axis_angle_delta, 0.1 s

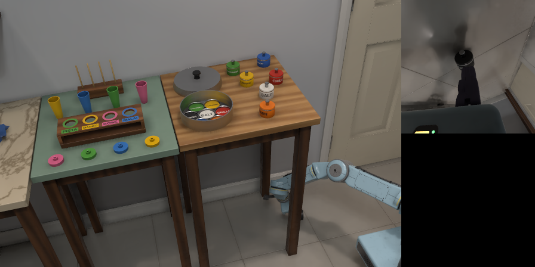R 601 337 114, 15 -34 -93, 95 -21 23, 0. Base. Camera -742 950 1798, 77 -11 -63, -21 -97 -8

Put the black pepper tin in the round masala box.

position: 0.0 -0.2 -1.1; rotation: -0.69 -0.69 -0.19 1.3
base: 0.0 0.0 0.0
